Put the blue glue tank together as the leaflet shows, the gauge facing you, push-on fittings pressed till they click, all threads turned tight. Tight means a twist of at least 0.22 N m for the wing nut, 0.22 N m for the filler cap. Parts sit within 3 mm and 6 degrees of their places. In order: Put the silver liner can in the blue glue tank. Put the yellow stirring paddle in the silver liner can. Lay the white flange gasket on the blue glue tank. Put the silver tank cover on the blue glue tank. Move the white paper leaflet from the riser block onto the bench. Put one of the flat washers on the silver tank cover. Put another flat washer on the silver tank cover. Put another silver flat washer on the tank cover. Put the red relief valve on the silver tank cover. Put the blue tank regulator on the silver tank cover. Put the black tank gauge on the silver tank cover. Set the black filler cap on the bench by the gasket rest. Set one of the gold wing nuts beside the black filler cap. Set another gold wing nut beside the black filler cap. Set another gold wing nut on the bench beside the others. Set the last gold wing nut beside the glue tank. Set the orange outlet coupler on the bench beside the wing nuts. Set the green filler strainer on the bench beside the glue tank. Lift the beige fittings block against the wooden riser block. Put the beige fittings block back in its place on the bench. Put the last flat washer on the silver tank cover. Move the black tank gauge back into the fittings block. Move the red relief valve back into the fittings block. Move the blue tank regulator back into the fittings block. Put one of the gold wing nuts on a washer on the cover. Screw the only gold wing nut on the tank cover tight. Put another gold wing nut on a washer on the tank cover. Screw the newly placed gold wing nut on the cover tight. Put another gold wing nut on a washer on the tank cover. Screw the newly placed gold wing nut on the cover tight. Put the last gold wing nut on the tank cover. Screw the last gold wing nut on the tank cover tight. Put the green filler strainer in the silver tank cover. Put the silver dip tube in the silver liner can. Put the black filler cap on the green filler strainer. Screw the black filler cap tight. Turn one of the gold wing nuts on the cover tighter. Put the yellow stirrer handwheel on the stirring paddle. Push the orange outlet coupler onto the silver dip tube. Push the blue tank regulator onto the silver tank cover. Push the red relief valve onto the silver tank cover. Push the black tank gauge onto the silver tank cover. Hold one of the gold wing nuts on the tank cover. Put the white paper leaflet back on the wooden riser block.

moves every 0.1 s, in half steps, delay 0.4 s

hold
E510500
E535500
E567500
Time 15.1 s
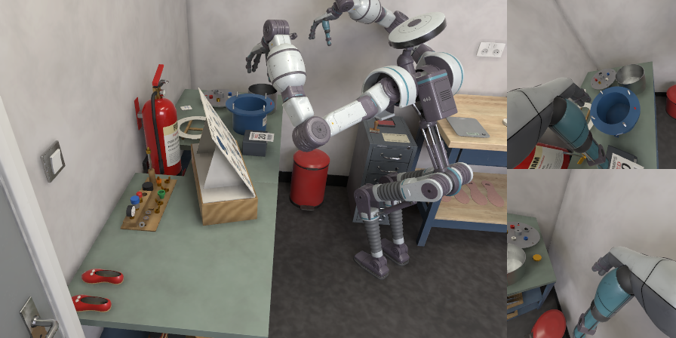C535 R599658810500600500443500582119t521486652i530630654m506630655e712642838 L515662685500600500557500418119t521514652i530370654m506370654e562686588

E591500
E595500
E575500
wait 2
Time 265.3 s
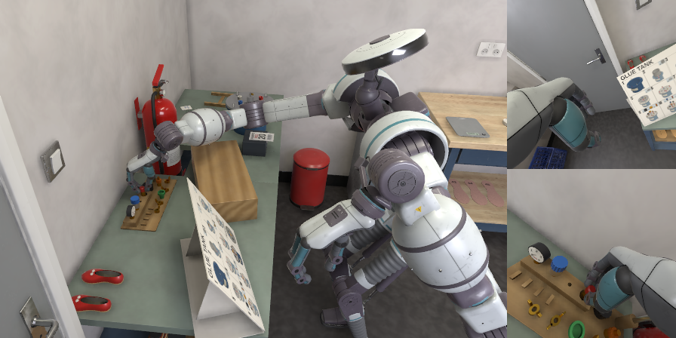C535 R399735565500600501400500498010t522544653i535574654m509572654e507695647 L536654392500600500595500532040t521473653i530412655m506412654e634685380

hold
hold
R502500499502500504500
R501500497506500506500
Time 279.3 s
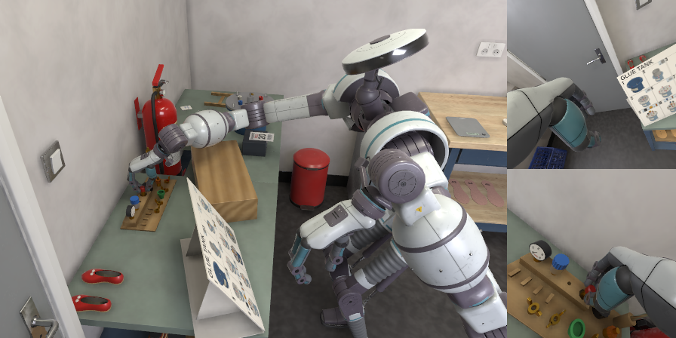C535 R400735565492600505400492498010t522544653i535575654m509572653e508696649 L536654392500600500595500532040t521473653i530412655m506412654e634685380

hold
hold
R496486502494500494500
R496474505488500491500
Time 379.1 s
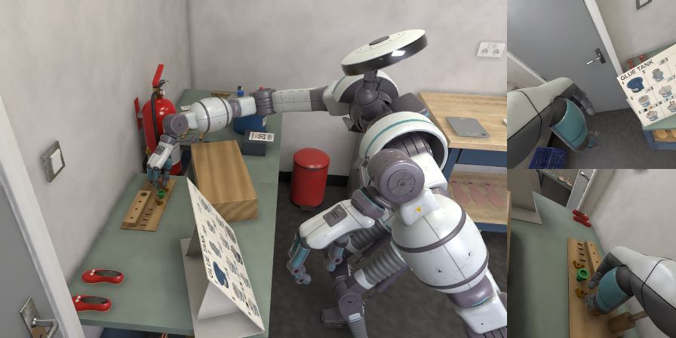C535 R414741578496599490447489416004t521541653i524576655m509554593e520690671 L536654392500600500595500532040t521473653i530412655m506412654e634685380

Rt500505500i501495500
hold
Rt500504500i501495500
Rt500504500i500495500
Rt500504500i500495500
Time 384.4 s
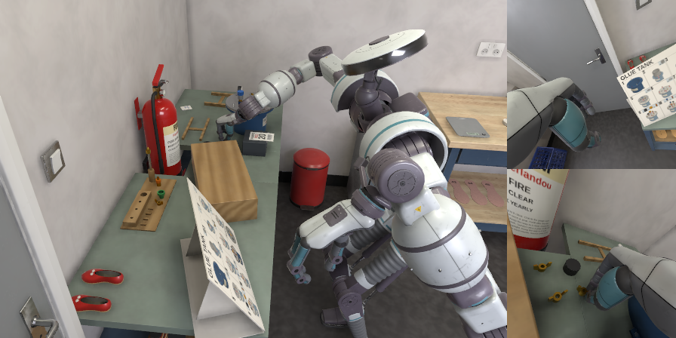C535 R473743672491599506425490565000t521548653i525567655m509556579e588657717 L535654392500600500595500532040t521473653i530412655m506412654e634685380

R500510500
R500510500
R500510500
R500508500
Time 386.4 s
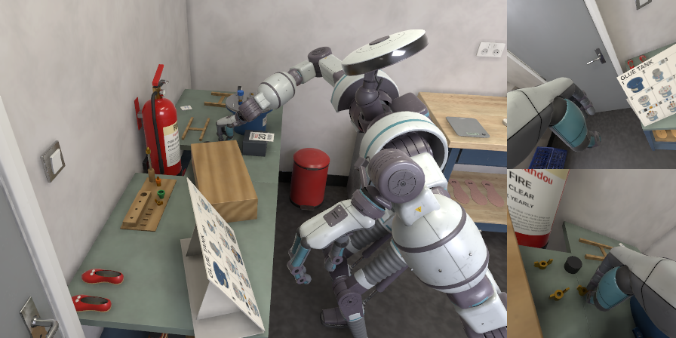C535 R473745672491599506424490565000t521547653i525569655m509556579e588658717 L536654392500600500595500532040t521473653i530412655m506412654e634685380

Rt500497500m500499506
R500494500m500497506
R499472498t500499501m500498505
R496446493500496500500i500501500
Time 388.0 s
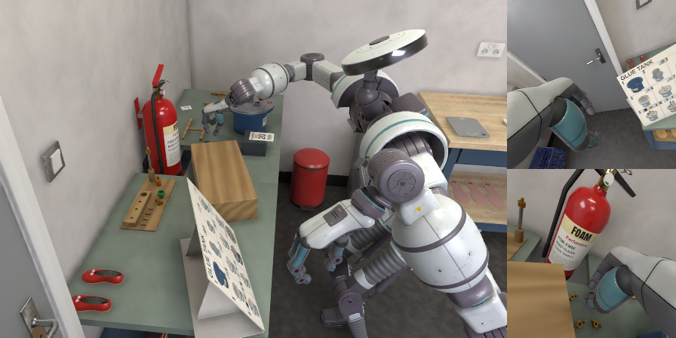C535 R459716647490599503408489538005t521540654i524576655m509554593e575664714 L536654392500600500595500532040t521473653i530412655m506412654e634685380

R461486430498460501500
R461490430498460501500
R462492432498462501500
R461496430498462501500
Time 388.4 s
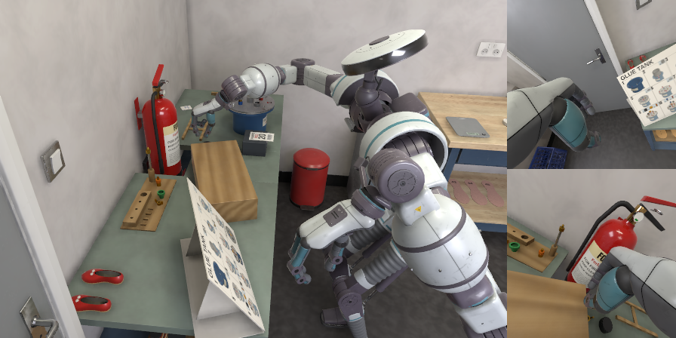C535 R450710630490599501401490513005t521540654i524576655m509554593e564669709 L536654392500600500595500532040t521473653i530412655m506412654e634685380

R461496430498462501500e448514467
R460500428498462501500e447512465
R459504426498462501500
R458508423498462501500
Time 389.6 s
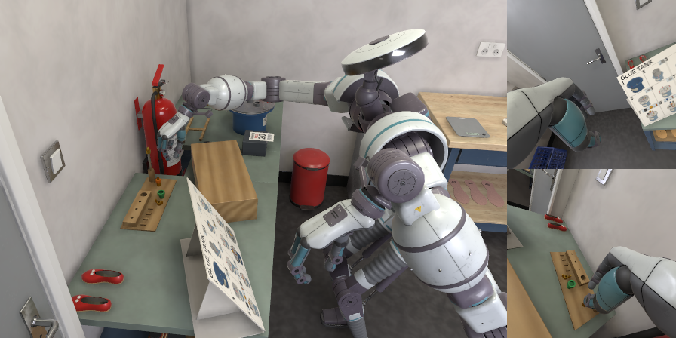C535 R425711583492599492424489436005t521540654i524576655m509554593e528681683 L536654392500600500595500532040t521473653i530412655m506412654e634685380

R474568453499486503500
R486556475501490502500
R495532491
hold
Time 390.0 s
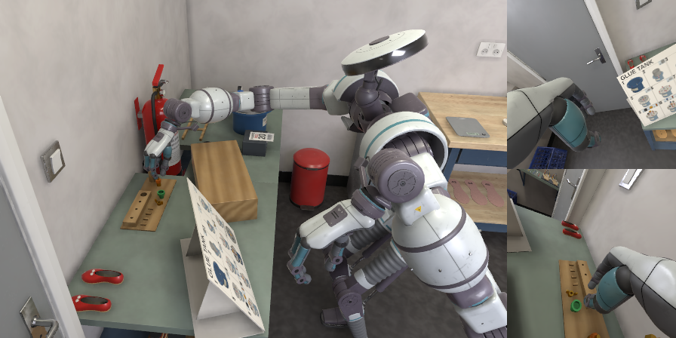C535 R415721564495599491439490422005t521540654i524576655m509554593e515686667 L536654392500600500595500532040t521473653i530412655m506412654e634685380

R501500502498500501500
hold
hold
R500518500
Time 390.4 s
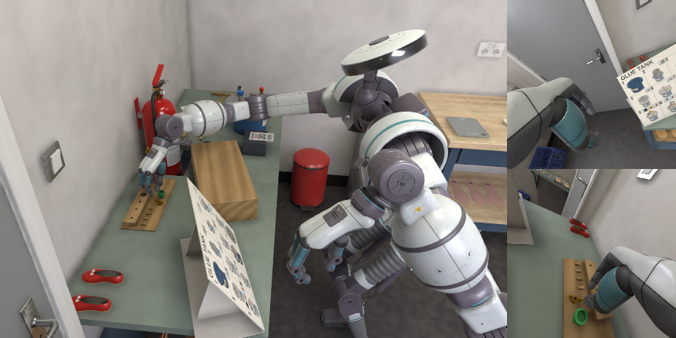C535 R412732557495599490445489417005t521540654i524576655m509554593e512692659 L535654392500600500595500532040t521473653i530412655m506412654e634685380

R500536500
R502544499502500499500
R500536500
R500530500e502506499
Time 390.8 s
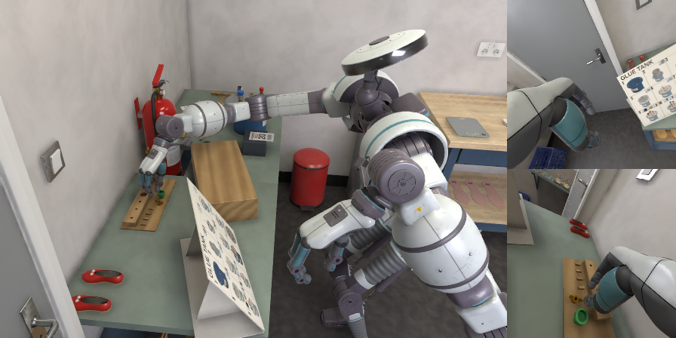C535 R412732557495599490445489417005t521540654i524576655m509554593e512692659 L536654392500600500595500532040t521473653i530412655m506412654e634685380

R500524500
R500512500
hold
hold
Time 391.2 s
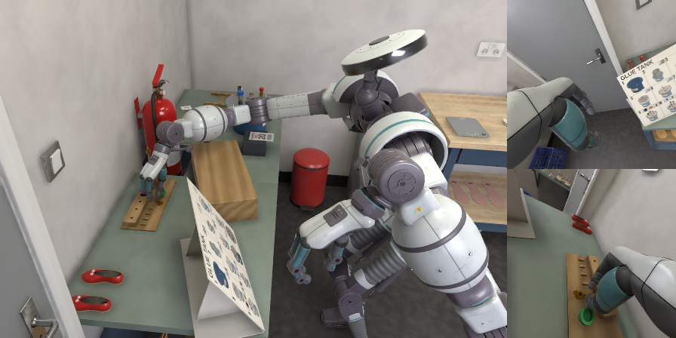C535 R412739557495599490445489417004t521540654i524576655m509554593e513695658 L536654392500600500595500532040t521473653i530412655m506412654e634685380

Rt500503500i500498500
Rt500507500i500494500
hold
Rt500506500i501494500
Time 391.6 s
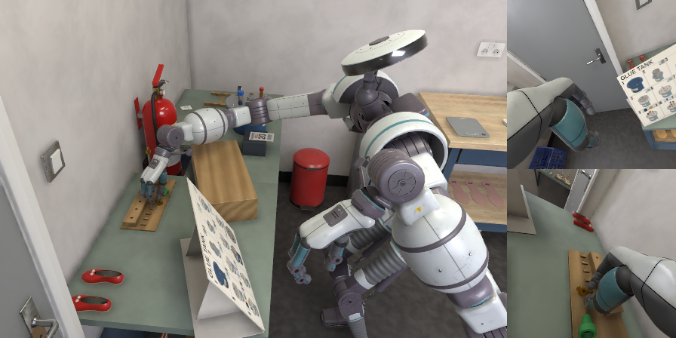C535 R412743557495599490445489417004t521540654i524576655m509554593e513696658 L536654392500600500595500532040t521473653i530412655m506412654e634685380

Rt500506500i501494500
Rt500503499i500497499
Rt501506498i501494498m500500498
Rt501509496i501491496m500499496
hold
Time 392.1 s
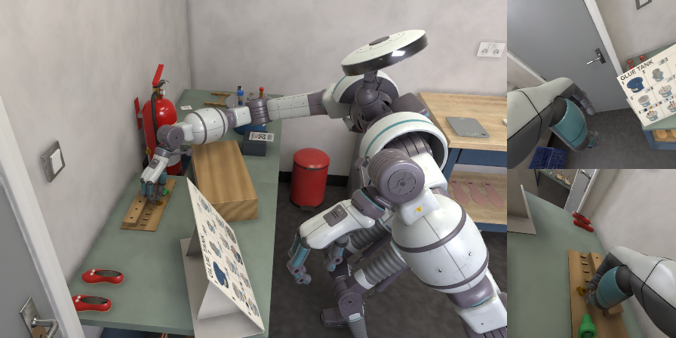C535 R412743557495599490445489417000t521547654i524570655m509554593e513696658 L536654392500600500595500532040t521473653i530412655m506412654e634685380

Rt501509497i502491497m500500496
Rm500500496
Rm500500496
Ri501491497m500500496
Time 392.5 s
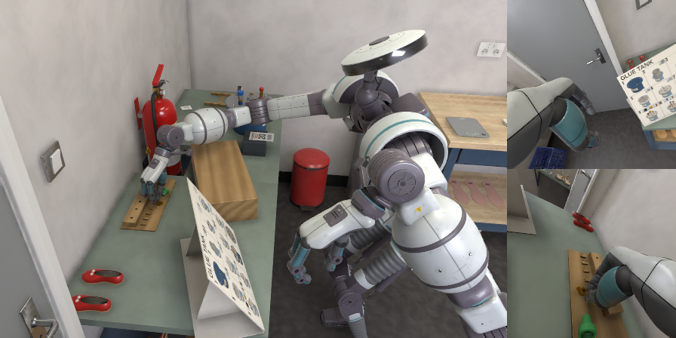C535 R412743557495599490445489417000t521549653i525568655m509554591e513696658 L536654392500600500595500532040t521473653i530412655m506412654e634685380

R500496500
R501472502500502500500m500500496
R505444504500504500500
R525424516500508500500m500500497
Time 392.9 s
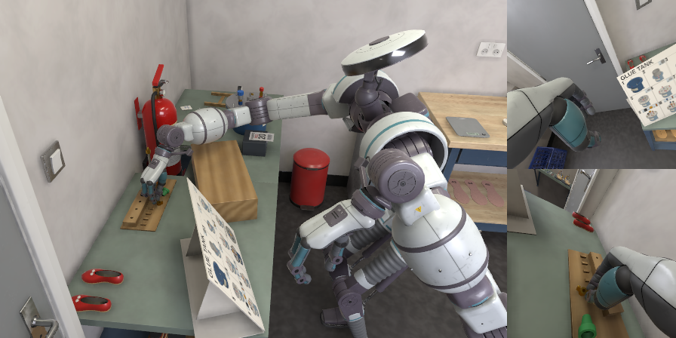C535 R412743557495599490445489417000t521549653i525568655m509553586e513696658 L536654392500600500595500532040t521473653i530412655m506412654e634685380

R548420533500514500500m500501498
R565422548500520500500t502510497i502490497e543462579
R574428560499522498500t502511497i502489497m500502498e554462585
R578440567499524498500t502512496i502488496e561466585
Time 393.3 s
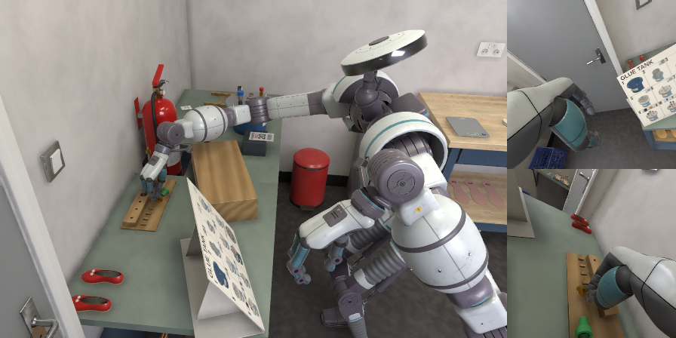C535 R412737558495599490444489418000t521549653i525568655m509553582e513694659 L535654392500600500595500532040t521473653i530412655m506412654e634685380

R578448571499528498500e567468584
R578454576499532498500
R576458579499536498500
R571466584501538497500
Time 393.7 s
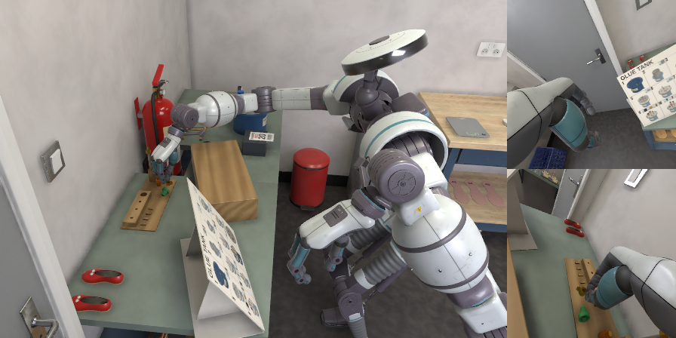C535 R422724565493599491436489424000t521549653i525568655m509554580e521687673 L536654392500600500595500532040t521473653i530412655m506412654e634685380

R565474585501538497500
R557478583501540497500
R553484580501540497500
R548488579501542497500
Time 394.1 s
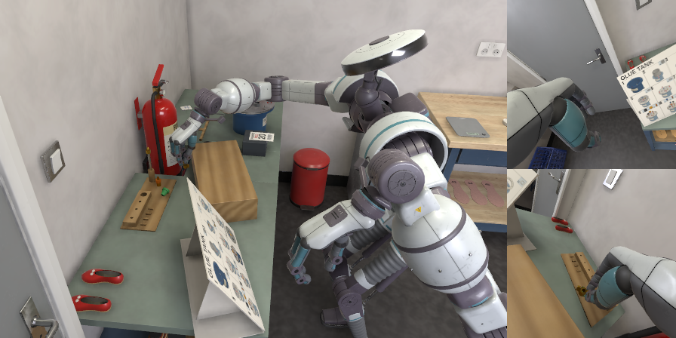C535 R440712582491599492419488442000t521549653i525568655m509556579e536681690 L536654392500600500595500532040t521473653i530412655m506412654e634685380

R543492579502542499500
R539496579502540499500e560466535
R535498579502540499500e556464531
R531500581502540499500
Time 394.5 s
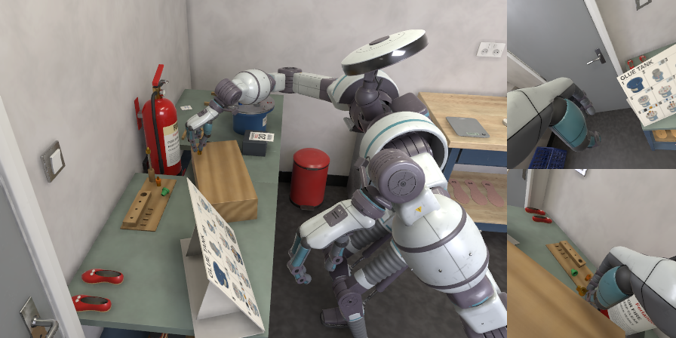C535 R452707599490599494406489467000t521549653i525568655m509556579e551675702 L536654392500600500595500532040t521473653i530412655m506412654e634685380

R528504580501542497500
R525508582501542497500
R521510584502540499500
R519516588502540499500
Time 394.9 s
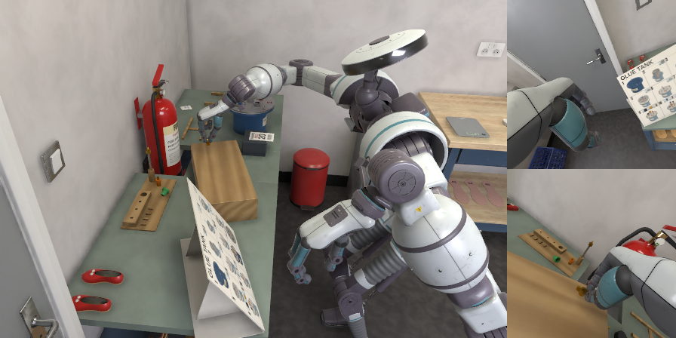C535 R460706615489599497401489495000t521549653i525568655m509556579e564668709 L536654392500600500595500532040t521473653i530412655m506412654e634685380

R516518592500540500500
R514524595500542500500
R509526600502542499500
R503534605502540499500
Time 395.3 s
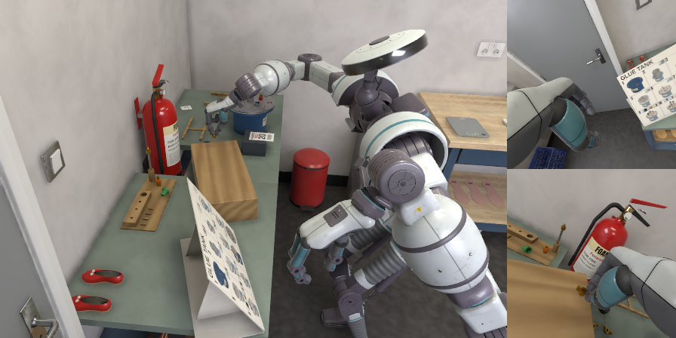C535 R466707632489599500403489524000t521549653i525568655m509556579e574663713 L536654392500600500595500532040t521473653i530412655m506412654e634685380

R498540608502538499500
R492546610502534499500
R487550605502530499500
R483558601502528499500
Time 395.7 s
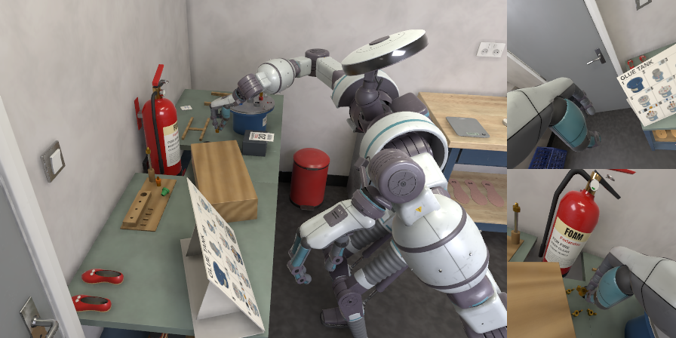C535 R469711652490599503415489551000t521549653i525568655m509556579e582658716 L536654392500600500595500532040t521473653i530412655m506412654e634685380

R479564598502524499500
R475574587501522502500
R476578573501518502500
R483574544503512501500
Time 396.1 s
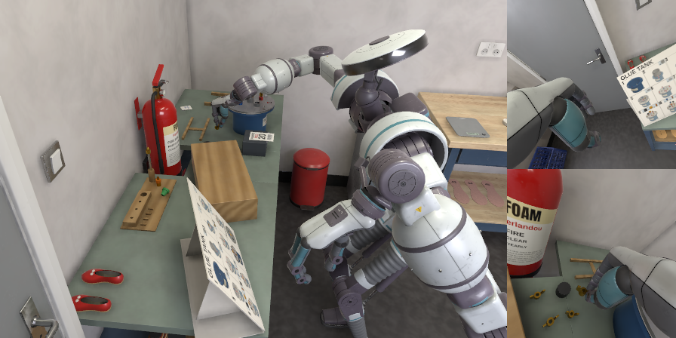C535 R467720674491599506429490570000t521549653i525568655m509556579e587656717 L536654392500600500595500532040t521473653i530412655m506412654e634685380

R492562518503508501500e481520494
R498536501
R499512498
hold
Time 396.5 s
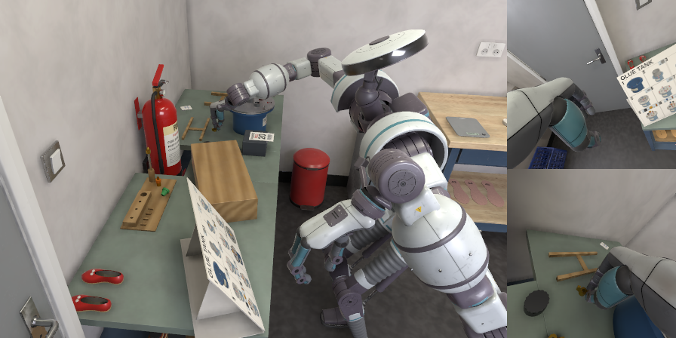C535 R463735692493599507442490581000t521549653i525568655m509556579e585659716 L536654392500600500595500532040t521473653i530412655m506412654e634685380

hold
hold
R499504498
R499506498
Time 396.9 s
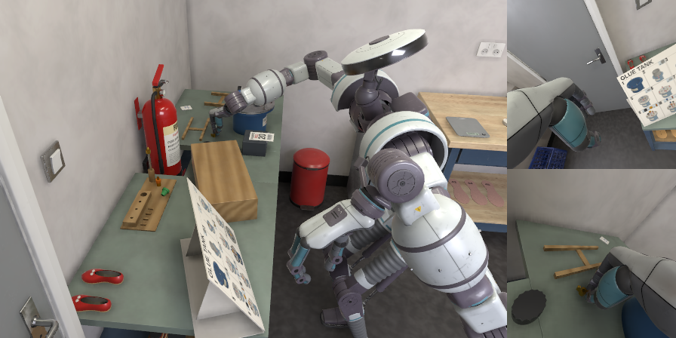C535 R462743695493599508445489583000t521549653i525568655m509556579e583662716 L535654392500600500595500532040t521473653i530412655m506412654e634685380

R500508500
R500508500
R500510500
R500510500
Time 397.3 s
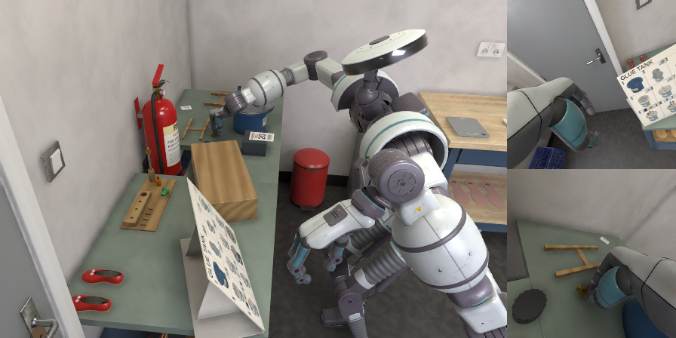C535 R462744694493599508444489582000t521549653i525568655m509556579e583662716 L536654392500600500595500532040t521473653i530412655m506412654e634685380

R500500500
hold
hold
hold
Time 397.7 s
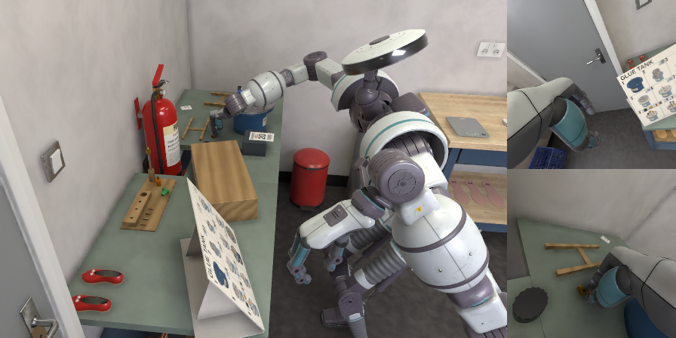C535 R462745694492599508445489582000t521549653i525568655m509556579e582663715 L536654392500600500595500532040t521473653i530412655m506412654e634685380

hold
hold
Rt503510497i502489496
Rt501505499i501495499
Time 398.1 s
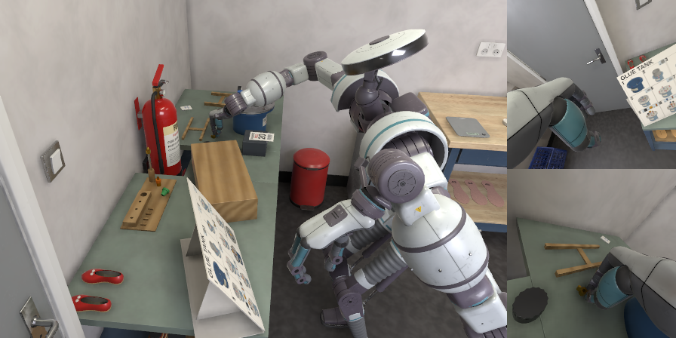C535 R462745694493599508444489582000t521549653i525568655m509556579e582663715 L536654392500600500595500532040t521473653i530412655m506412654e634685380

Rt499500500i500501500
Rt500499500
hold
Rt501499500i500501500
Rt500498500i499502500
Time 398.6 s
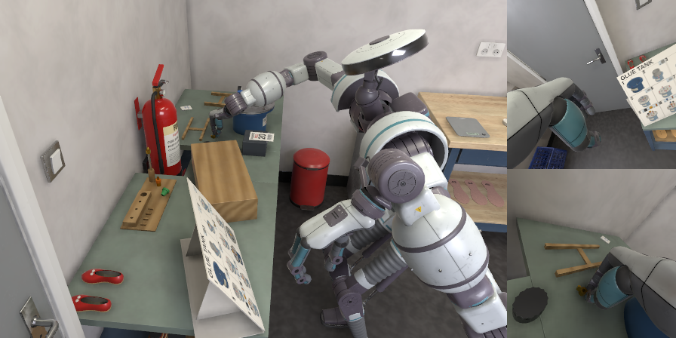C535 R462745694493599508444489582000t522549653i525568655m509556579e582663715 L536654392500600500595500532040t521473653i530412655m506412654e634685380

Rt500494499i499506499m500499502
Rt500494499m500499507
Rt500495500i499503500m500499505
Rt500499501m500500509
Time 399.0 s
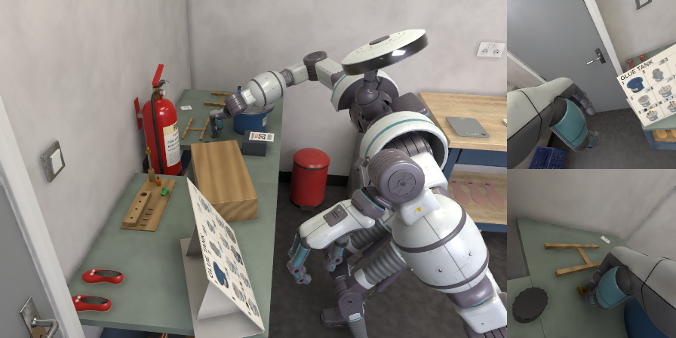C535 R462745694493599508444489582000t521547653i525569655m509556579e582663715 L536654392500600500595500532040t521473653i530412655m506412654e634685380

R500488500
R500472500m500500506
R500470500m500500504
hold
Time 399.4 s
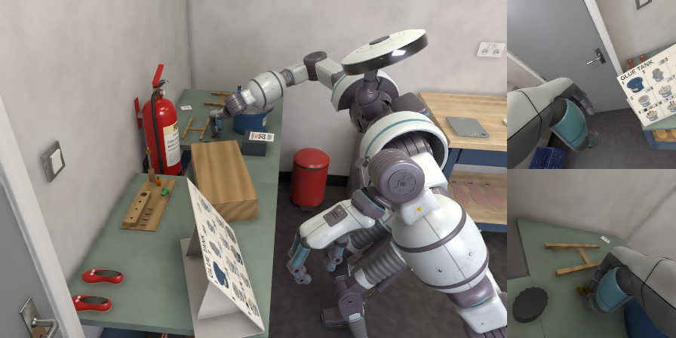C535 R462745694493599508444489582003t521542652i524575655m509554584e582663715 L536654392500600500595500532040t521473653i530412655m506412654e634685380

hold
hold
hold
hold
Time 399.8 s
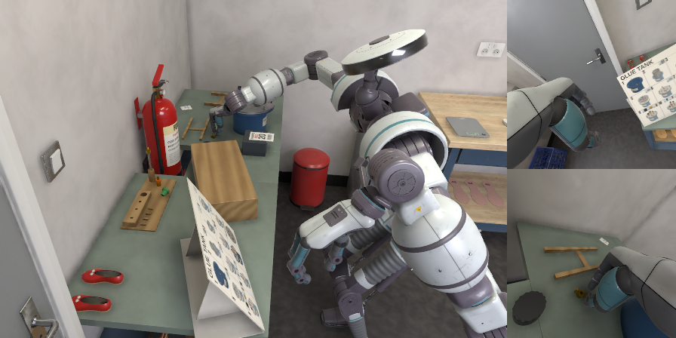C535 R462742694492599508444489582003t521542654i524574655m509554590e583661716 L536654392500600500595500532040t521473653i530412655m506412654e634685380

Rt500497501i500505501m499500503
Rt500483502i501520503m499503519
Rt500464502i504538502m498522546
Rt500455499i508546498m500559556
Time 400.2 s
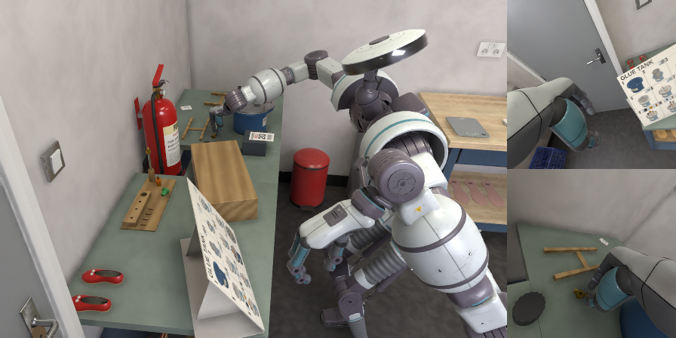C535 R462741694493599508444489582002t521542654i524574655m509554592e583661716 L536654392500600500595500532040t521473653i530412655m506412654e634685380

Rt500460496i508536495m501570541
Ri507520496m502549516
Rm502526501
Rm501510500
hold
